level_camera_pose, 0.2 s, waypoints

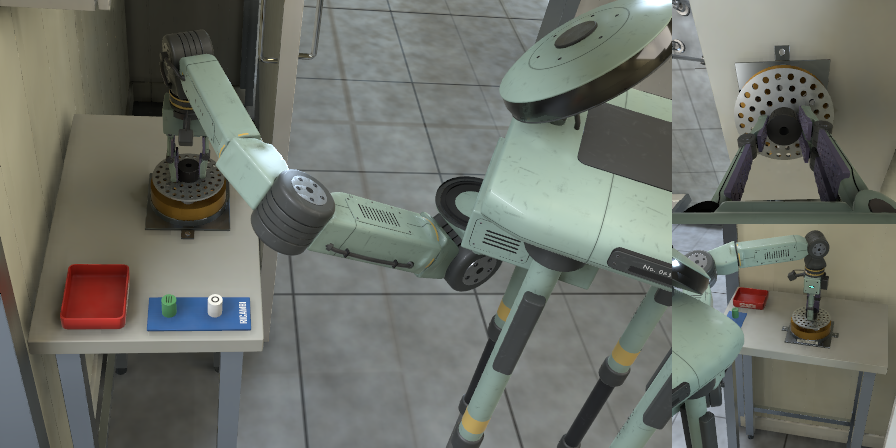R -153 981 1139, 0 100 0, -100 0 -7, 37. Camera 1919, 8 69 72, 99 -12 0
R462745535500600500400500493037

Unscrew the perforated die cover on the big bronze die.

R462745535500600500400500493025
